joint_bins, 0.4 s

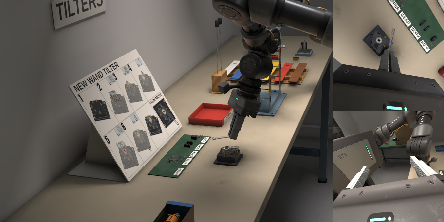R joints 65 39 -40 117 -48 49 -100, 376 -72 355, -50 86 -7, 86 50 0, 110. L joints 112 9 -128 120 -66 -8 55, 485 178 62, 27 22 -94, 63 -77 0, 4. Torso joints 718. Base. Camera -24 1592 672, 43 -84 -33, -90 -44 -6

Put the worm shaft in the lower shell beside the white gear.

128 128 128 128 128 128 128 255 126 134 126 163 129 98 114 0 128 128 128 128
